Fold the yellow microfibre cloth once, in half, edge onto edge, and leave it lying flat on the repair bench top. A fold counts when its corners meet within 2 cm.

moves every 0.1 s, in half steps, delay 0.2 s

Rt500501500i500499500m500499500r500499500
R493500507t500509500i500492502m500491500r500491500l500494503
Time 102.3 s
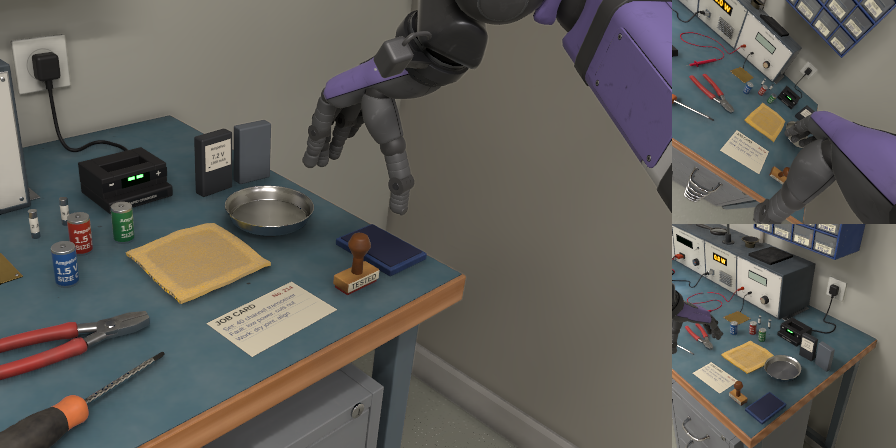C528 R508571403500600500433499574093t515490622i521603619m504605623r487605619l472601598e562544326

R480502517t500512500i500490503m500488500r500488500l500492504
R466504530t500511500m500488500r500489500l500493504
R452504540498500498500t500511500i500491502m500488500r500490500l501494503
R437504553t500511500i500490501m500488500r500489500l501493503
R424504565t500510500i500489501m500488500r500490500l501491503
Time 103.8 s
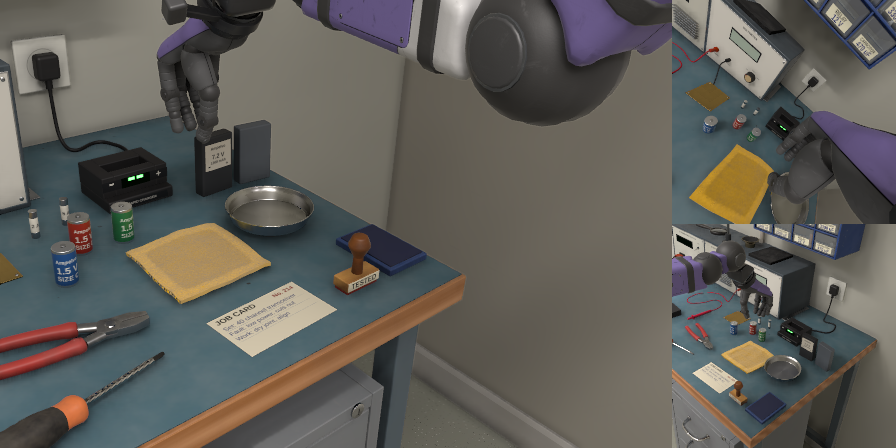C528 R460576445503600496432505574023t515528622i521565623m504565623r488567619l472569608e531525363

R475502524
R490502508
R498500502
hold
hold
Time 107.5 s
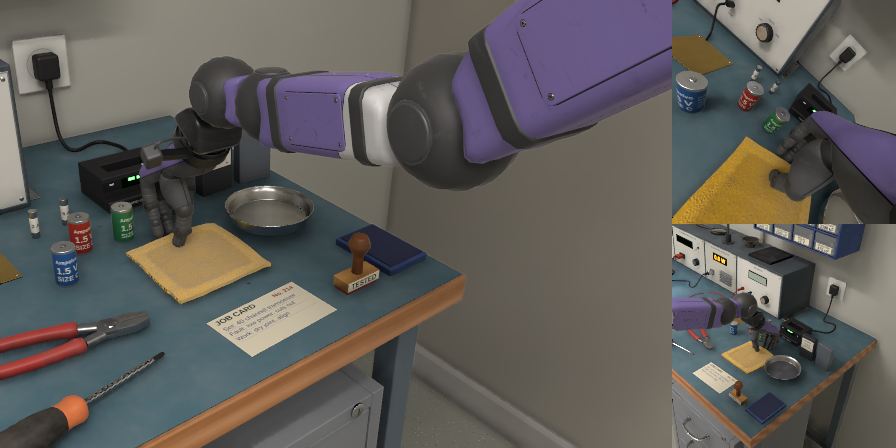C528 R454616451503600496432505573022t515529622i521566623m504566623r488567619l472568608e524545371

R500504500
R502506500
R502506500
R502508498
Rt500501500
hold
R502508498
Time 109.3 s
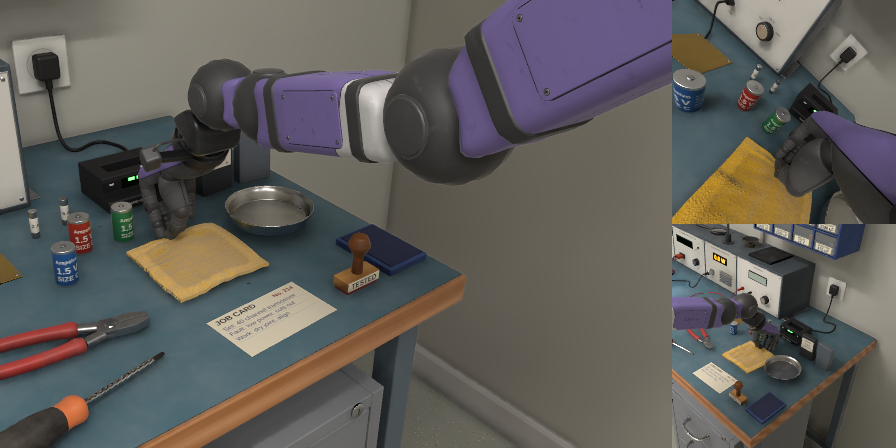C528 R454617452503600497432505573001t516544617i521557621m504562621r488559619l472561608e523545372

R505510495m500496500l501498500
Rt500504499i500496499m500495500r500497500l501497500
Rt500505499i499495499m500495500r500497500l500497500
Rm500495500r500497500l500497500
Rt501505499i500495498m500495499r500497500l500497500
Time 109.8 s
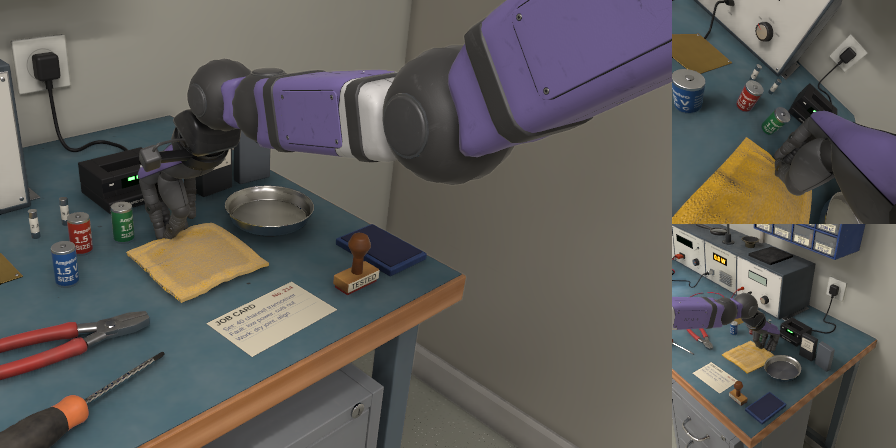C528 R454616452503600497432504573000t516545618i521556621m504559622r488556619l473558608e523544372

Rt501505498i500494498m500495499
Rt501505498r500498500
R505512493l500499500
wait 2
R505492493502500502500
R510482490505500505500
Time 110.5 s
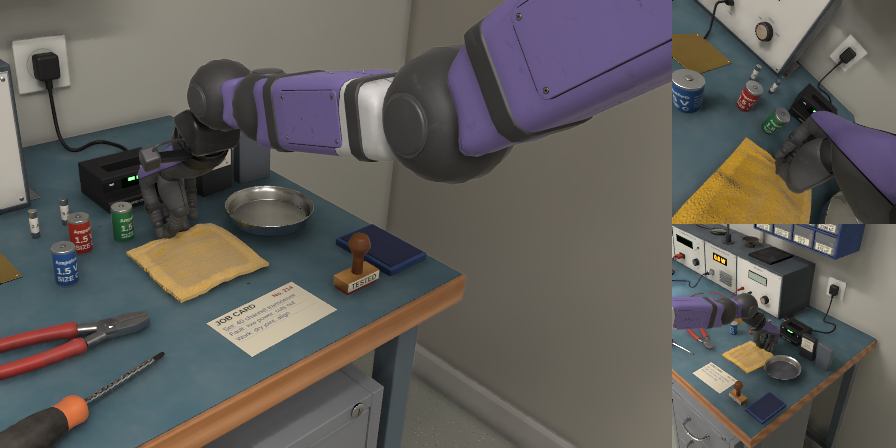C528 R453617452503600497432504573000t516546618i521556621m504556622r488552619l472554607e523544372

R515470487510498510500
R518462483514498513500
R528468473515500517500
R535478466519500520500
R540490463519500518500t499494504i500505501m500500501r500497500l500497499
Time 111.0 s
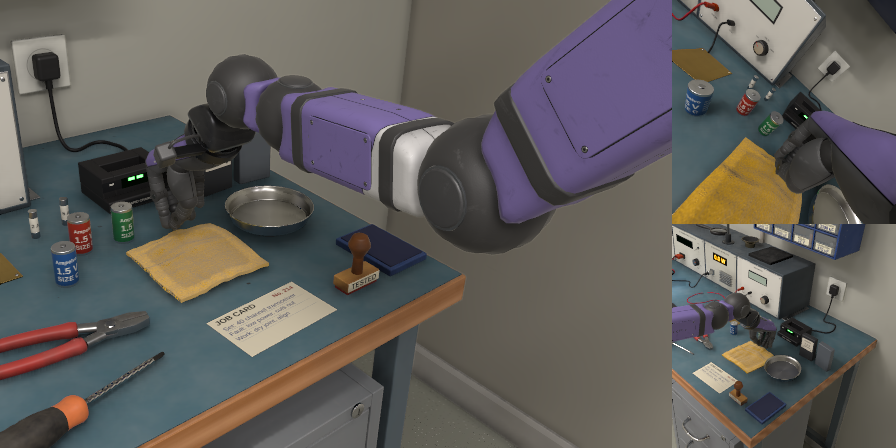C528 R457609448494600506431491572000t516546618i521556621m504554621r488552619l472554607e532557361

R527496475512500512500t499496504i500503501m500498502r500495500l500496499
R510500492t499497503m500498501r500499500l500501500
Rt500502501m500497500r500502500l500502501
Rt500502500i500497499
R500500500t500498500m500503500r500505500l500503501
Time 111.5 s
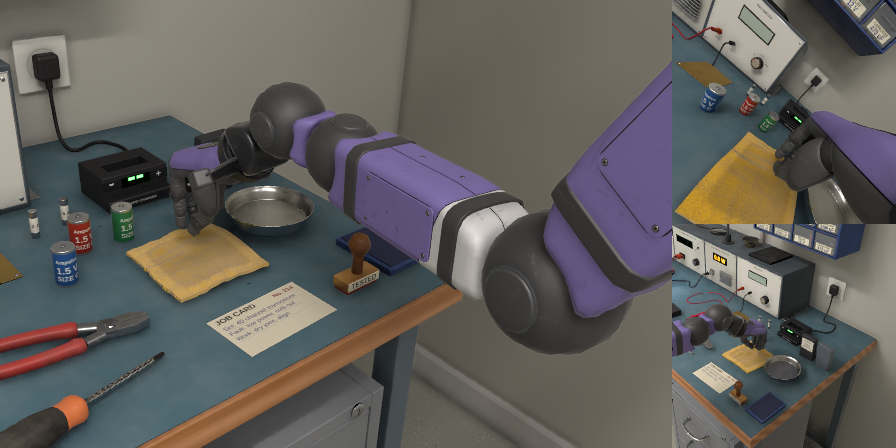C528 R462607443485598516433478571000t515542622i521559622m504552623r488550619l472553607e541565351

R495500505496500497500t500487500i500507501m500511500r500510500l500510501
R488500510493500493500t500485500i500511502m500514500r500513500l500514501
R478502518488500488500r500509500l500513500
R473502525483502482500m500506500r500508500l501506500
R470502527481502482500l501502500
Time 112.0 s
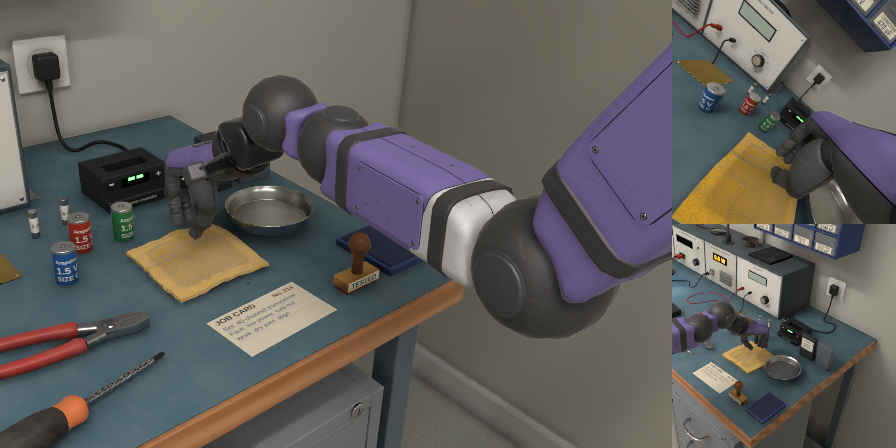C528 R460608445490599511432485572021t515530622i521566623m504565623r488564619l472567608e537562356

R473502523481502482500l500501500
R480506517485502485500
R485508513492500490500
R493510507
hold
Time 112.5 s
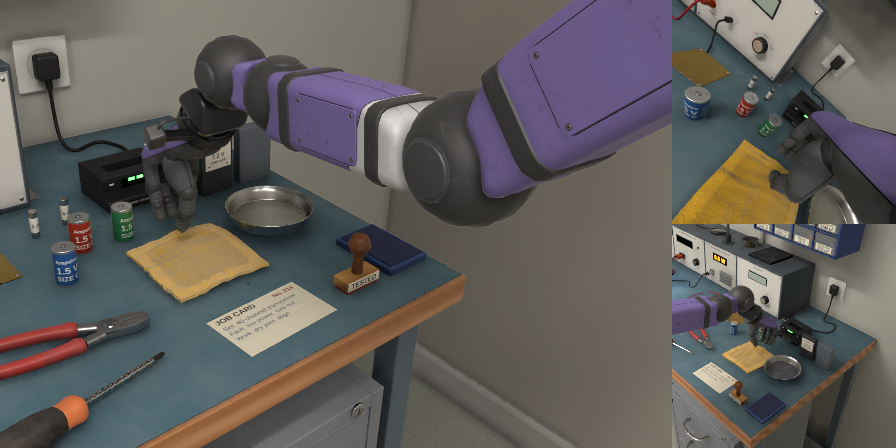C528 R455609450503600496432505573024t515528622i521567623m504567623r487568619l472570608e526549369

hold
hold
R498512500498500500500t500499500i500501500m500501500l500501500
R498522502496500497500
R498526502496500497500
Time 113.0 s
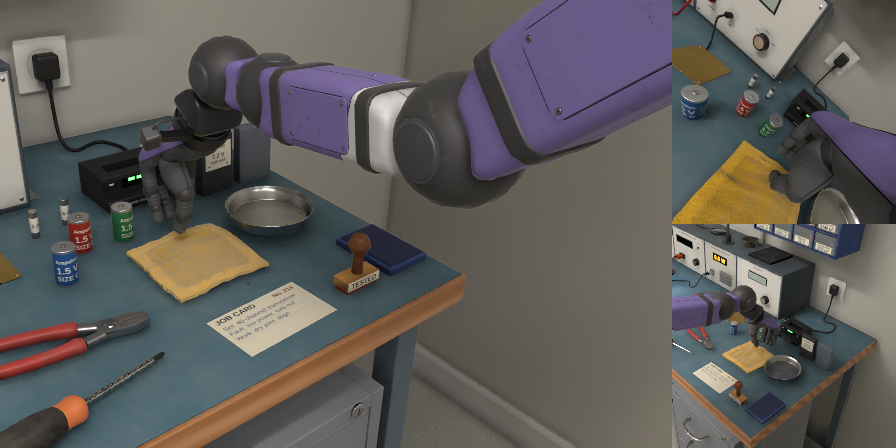C528 R454611450504600496432506573025t515528622i521567623m504567623r487568619l472570608e525547370

R496522501496500497500
R498516500
R498504502
hold
hold
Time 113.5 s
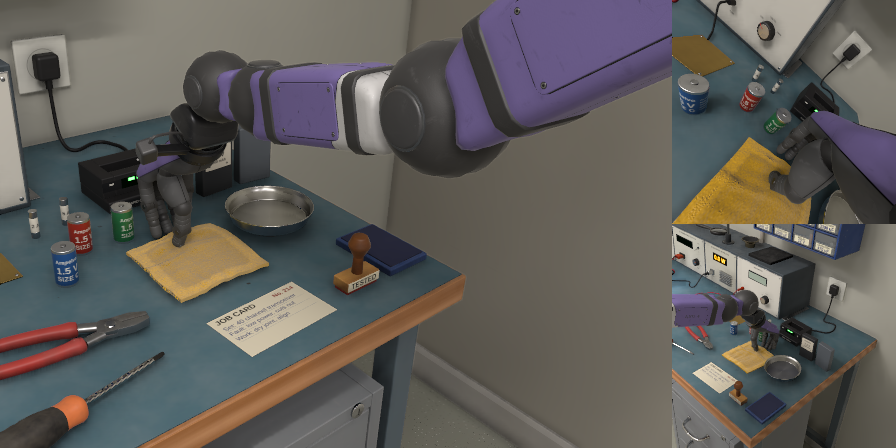C528 R454616451506600493432509573026t515527622i521568623m504568623r487568619l472570608e522543372

hold
R500502500
R502506500
R502508500
R502510498
hold
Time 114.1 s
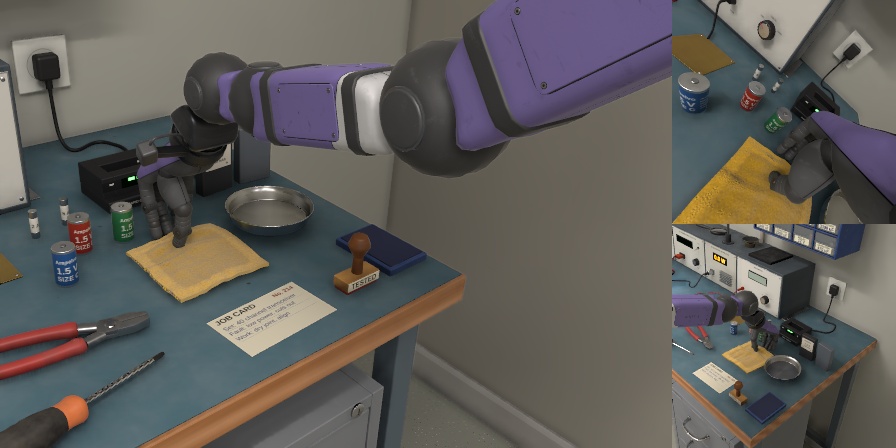C528 R454616451506600494432509573026t515527622i521568623m504567623r487568619l472570608e522543373

hold
Rm500502501
Rt501502500i500500499r500499500l500504500
Rt501504499i500497499m500501500r500493500l500496500
Rt501509498i500495499m500499500l500492500
Rt501512496i500493499m500498500
Rt501513496i500493499
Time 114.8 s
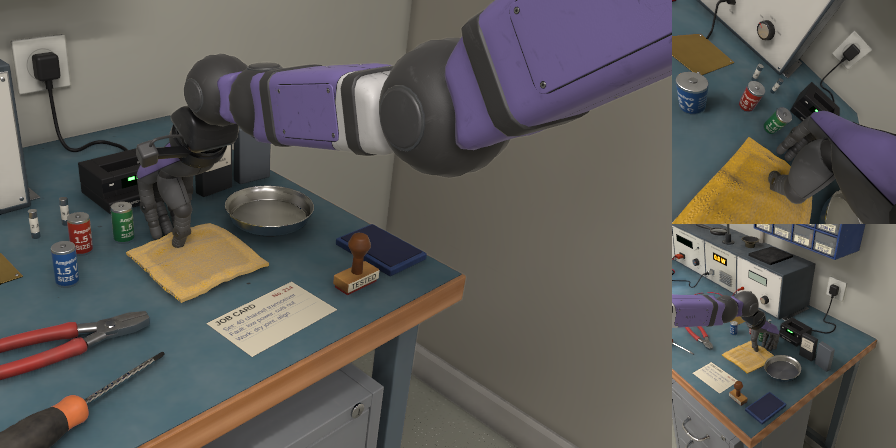C528 R454616451505600494432508573023t515528622i521566622m504566622r487564620l472569608e522543372

Rt501510497m500497500
R505510495i500496499r500499500l500499500
Rm500496499l500498500
Rt500502500i500498500r500498500
R505512493i500498500l500498500
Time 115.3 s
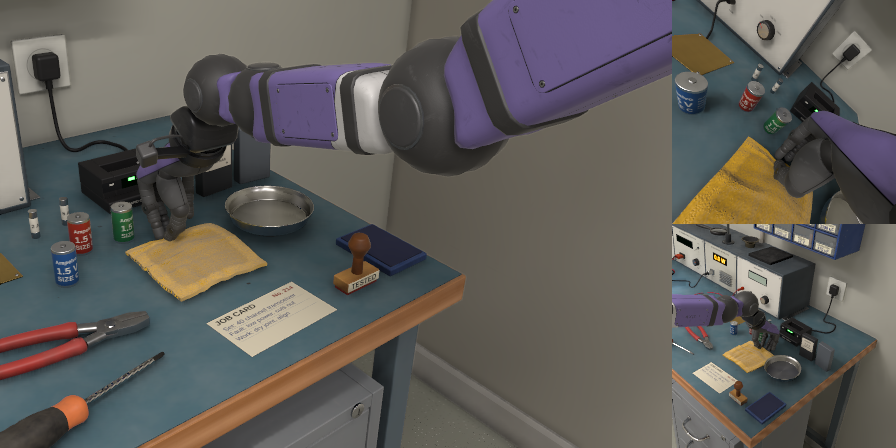C528 R453616451505600494432508573004t517542618i521557621m504565622r487561619l472563608e522543373

Rt500502500m500496500r500498500
Rt500503499i500497499r500498500l501498500
Rm500496500
Rl500498500
R507512493i499497499r500499500
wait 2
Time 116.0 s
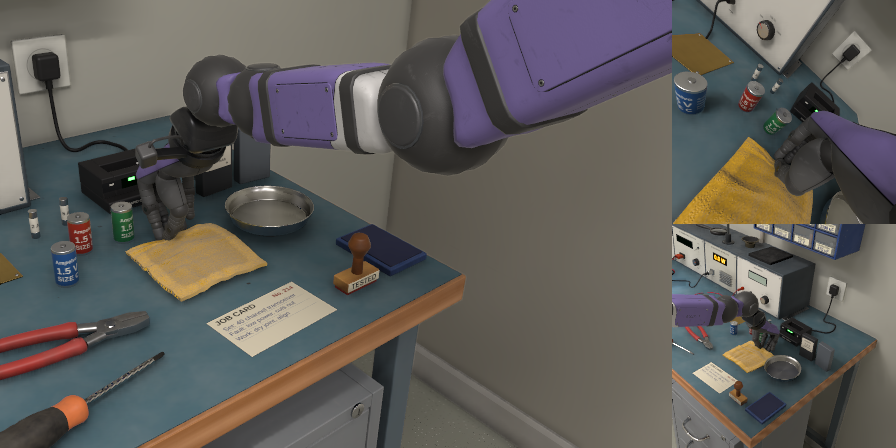C528 R453616451505600494432507573000t516544618i520556621m504562622r488557619l472559608e522543373

Rt500503499
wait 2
R505502495
R508500491t500496501i500502500m500501500r500504500l500504500
R508496491498500498500t499487503i501509502m500506501r500508500l501506500
R505492493498502498500t499481504i501513502m500509501r500512500l501508500
R505494495t499484503m500507501r500508500l501506500
R507500493r500506500l501505500
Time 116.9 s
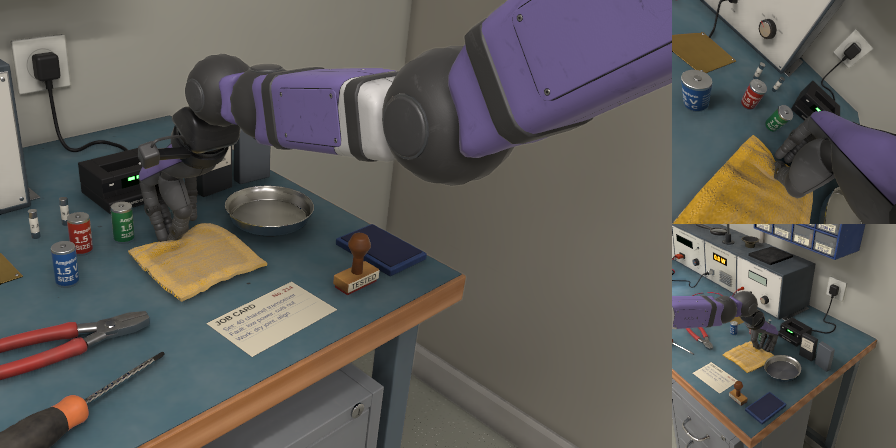C528 R455616450506600493432509573016t515534620i521564623m504566622r487565620l473564608e523545371

Ri500502500l500504500
R502502498m500501500l499504500
Rl499503500
hold
R498500500l500501500
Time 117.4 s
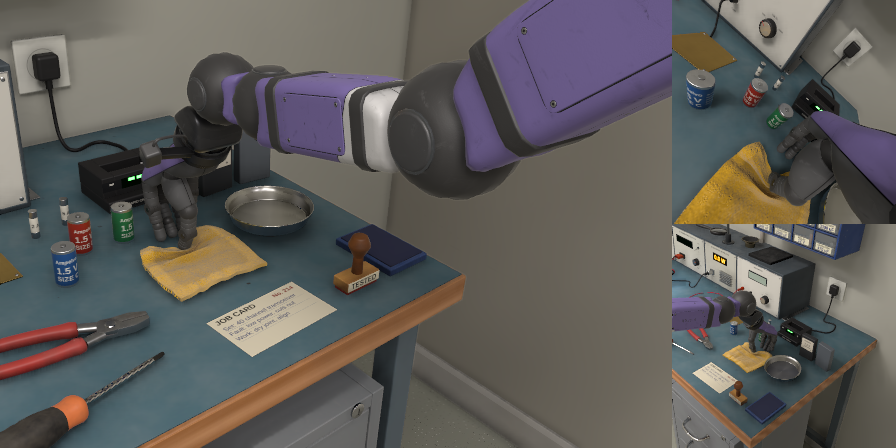C528 R456616449507600493433510573030t515525622i521570623m504570623r487571620l473571608e524546370

R493500507
R487500514500498500500
R484500519
R484500519
R482500517502500500500
R485496515
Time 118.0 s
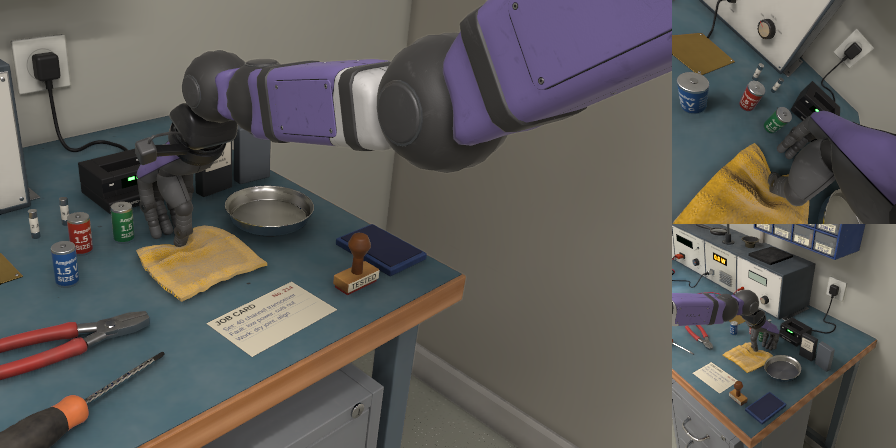C528 R453616452507600493432510573030t514525622i521570623m504570623r487571620l473572608e520539375

R490486508
R497474504
R508476489
R516480483
R521492478
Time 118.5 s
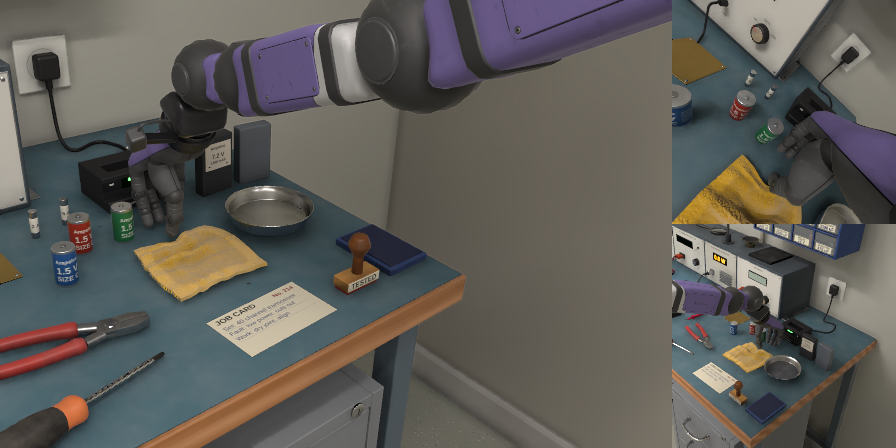C528 R451612454507600494432509573030t514525622i521570623m504570623r487571620l473572608e519537376

R518498481
R512502488
hold
hold
hold
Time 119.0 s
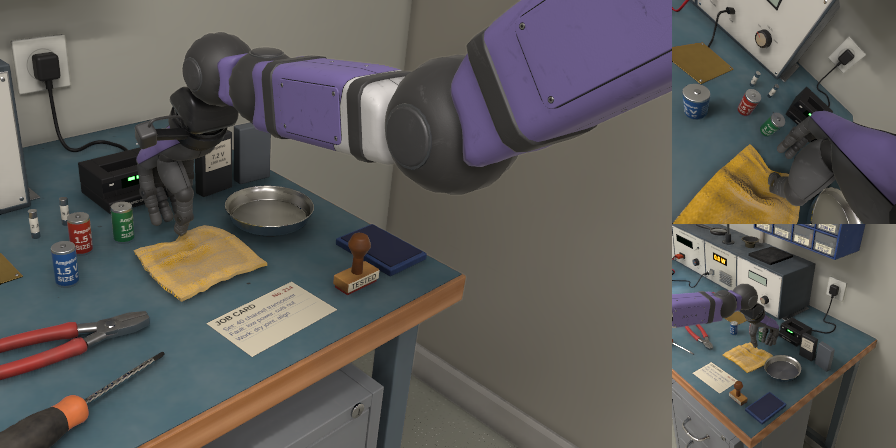C528 R455611450507600494432509573030t514525622i521570623m504570623r487571620l473572608e524546370

R505502493500500502500
R513504486
R518514483
R512518488
R505520495
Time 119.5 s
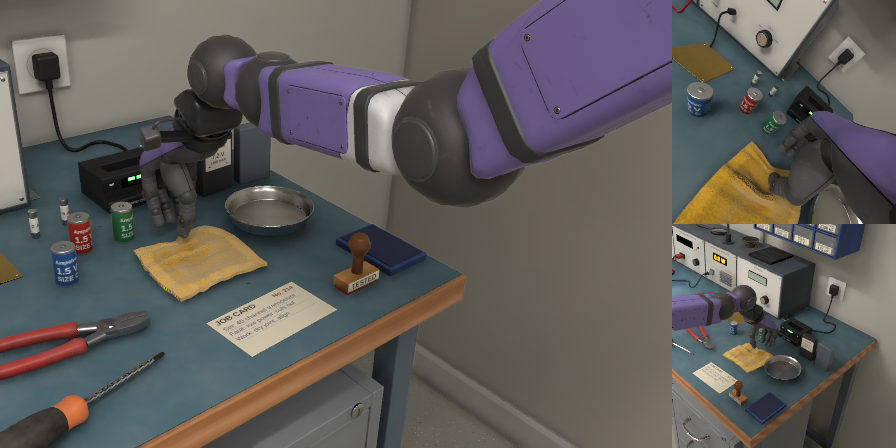C528 R457611448506600494432509573030t514525622i521570623m504570623r487571620l473572608e526550368

R502520498
R500514500
hold
hold
hold
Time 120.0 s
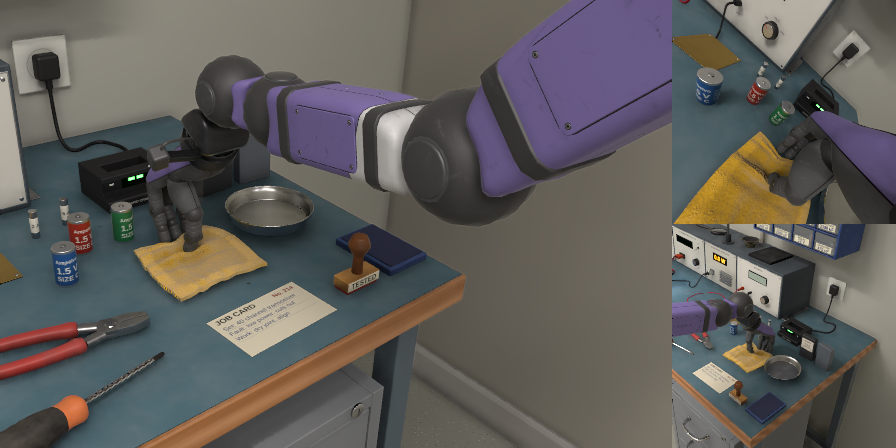C528 R458616447506600494432509573030t514525622i521570623m504570623r487571620l473572608e527550367

Rt501500500
R500502498
R500504498t501500501
hold
R500504500
R502506500
R502504498t500504499i500498500r500494500l500495500
R505504495t500509498i500496500m500499500l500494500
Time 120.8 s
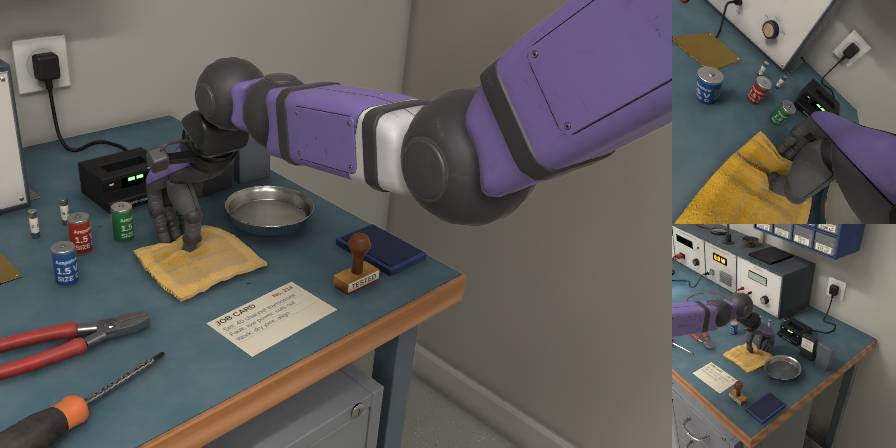C528 R457616447506600494432509573029t516525622i521570623m504570623r487571620l473572608e526550367

R507504495t501515495i500492498m500496499
R507506493t502521492i499488497m500493498r500497500
R507504493t502518493i499489497m500492498l500498500
R505502493t501511496r500498500
R505502495i500493499m500496500r500498500l500498500
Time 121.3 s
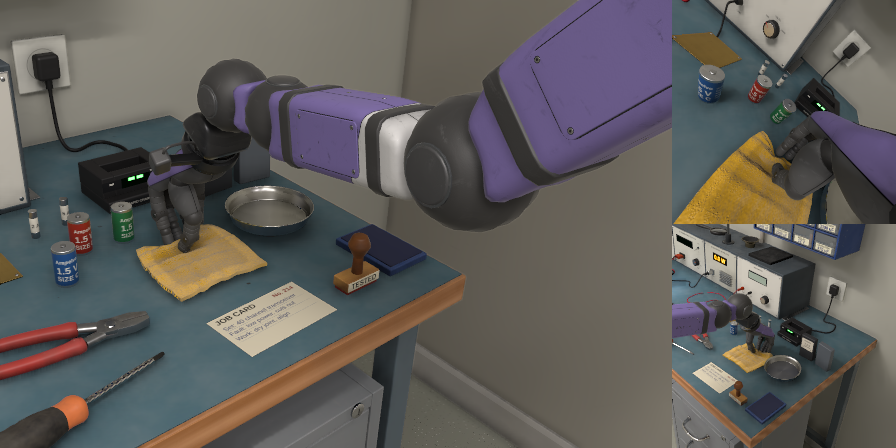C528 R458616446506600494432508573005t517543617i521560621m504566621r487564620l472566608e528552366

R505504495t501507497i500492498r500497500l500498500
R505504495t501508497i500491498m500496500r500497500l500497500
R507504493t501509496i500490498m500495499r500496500l500497500
R508506491t501510496l500497500
R507506493i499489497m500495499r500497500
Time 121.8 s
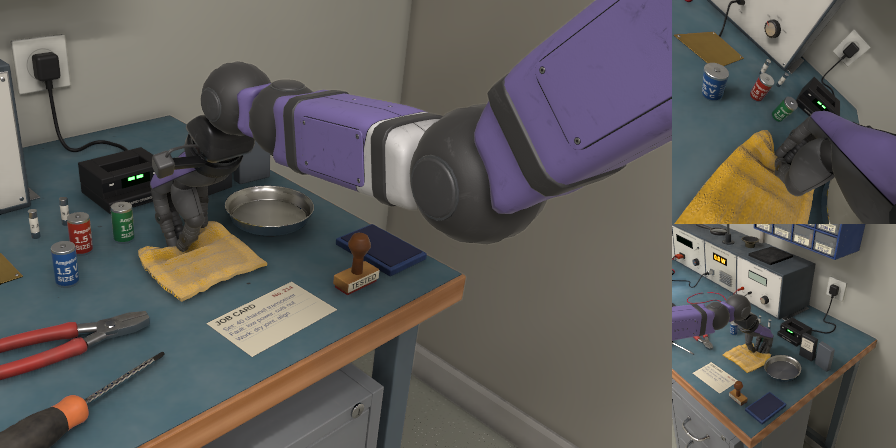C528 R459616445505600494432508573001t517546617i521560622m504562622r487561620l472562608e529553365

R505506493t501511496i499488497m500494499r500497500l500497500
hold
Rt501511495i500487496m501494498r500498500l500497500
Rt501512495r500498500
hold
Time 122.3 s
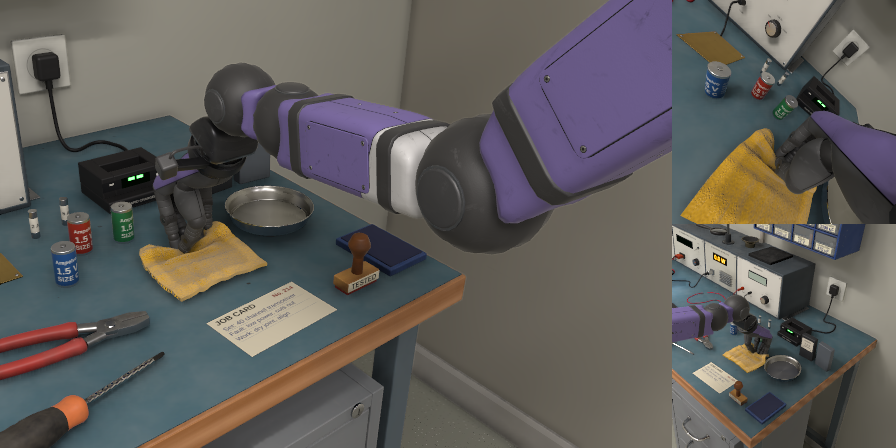C528 R460616445505600494432508573000t517547617i521560622m504560622r487556620l472557608e529554364

Ri499486496
Rm500494498
R501498496502500502500r500499500l500499500
R503490494503500505500t501512494m500493498
R505484493507500505500i499486496
R505476495509500508500t501514493i499486496r500499500
R503472494508498510500i500488496m501496499r500498500l500498500
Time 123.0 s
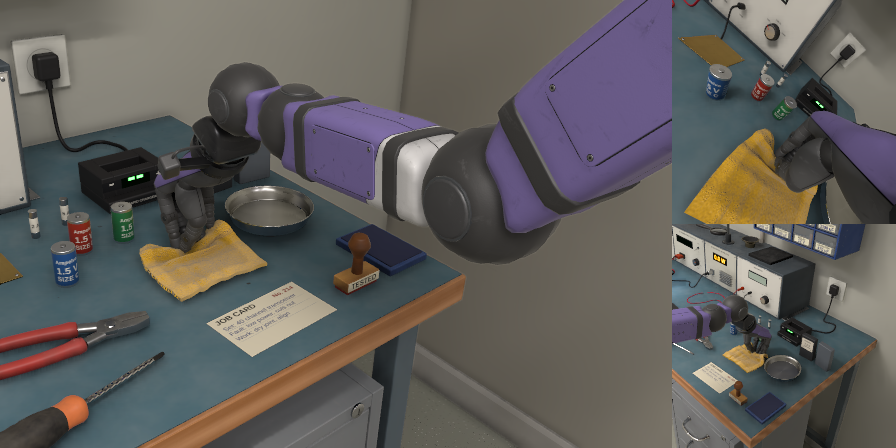C528 R461614444503600497432504573000t516548618i520557621m504556621r487554620l472556607e531556362

R505470497508500510500
R502478498507500507500t502513494i500488496m500496499
R500490498504500503500r500499499
R500496500502500500500t502514493i499487495m500495498r500498500l501499500
hold
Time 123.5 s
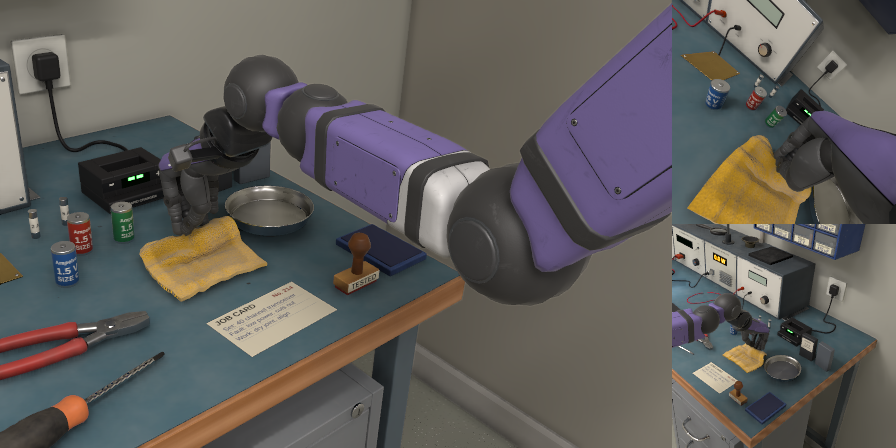C528 R461609443497600503432496573000t516549618i522556621m504554622r487552620l472554607e535560358

Rt502514493r500499500l500499500
hold
hold
hold
R500500502498500498500t502512494i497487496m500498499r500501500
R500500502496500497500t500500499i498496499m500505501r500508501l499508501
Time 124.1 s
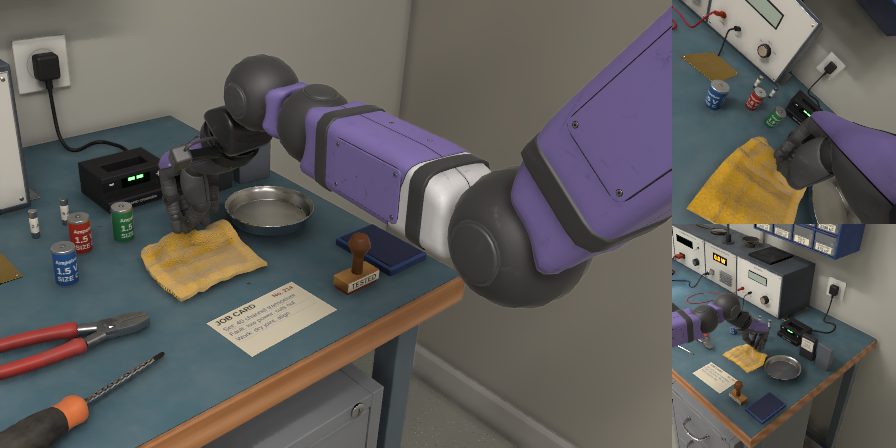C528 R461609443497600503432495573000t516550618i523557621m504553621r487551619l472553607e535561357

R499500504495500495500t499480503i500511501m500517502r499523502l499518501
R502500502495500495500t500474504i500517501m500521502r500521500l500521500
R502498502497500495500t500474503i500513501m500515500r501513499
R502500500497500495500i499510500m500508499r501506498l501508499
R502500502495500495500r500504499l501505499
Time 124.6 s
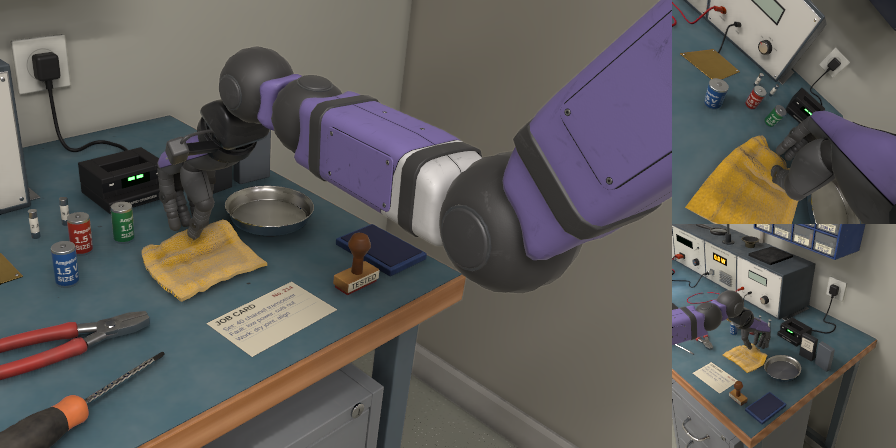C528 R462608443500600500432500573031t516526622i521571623m504573623r487572620l471574608e533559360

R499498504m500502500
R501498504496500497500
R502500500495500495500
R500498502495500495500l500499500
R500498502497500495500
